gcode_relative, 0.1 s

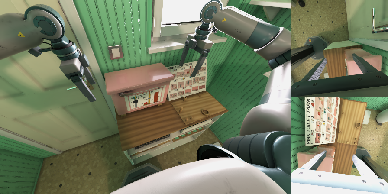R 526 -438 1151, 1 5 -100, -100 1 -1, 110. L 527 96 1151, 1 -5 -100, 100 0 1, 110. Base. Head -20 48. Camera 130 -29 1472, 63 -23 -75, -34 -94 0

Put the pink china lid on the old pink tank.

M2
